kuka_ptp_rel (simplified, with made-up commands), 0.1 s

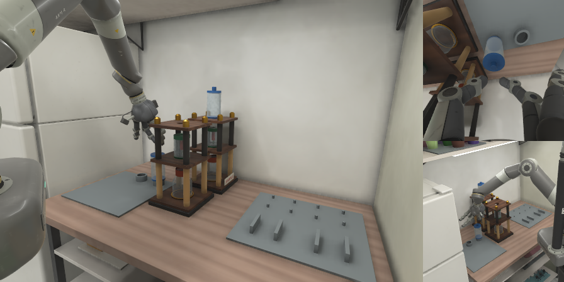R joints -39 40 18 88 -55 49 -33, 550 502 210, 41 8 -91, -19 98 0, 24, tips 0 -25 176, 30 121 161, 0 23 178, -30 122 160. Torso joints 799. Base. Camera 187 -419 417, 56 80 -21, 82 -57 2

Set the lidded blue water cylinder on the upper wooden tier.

PTP_REL {A1 -3.23, A2 -0.65, A3 -3.11, A4 2.07, A5 -3.82, A6 -1.98, A7 7.43}
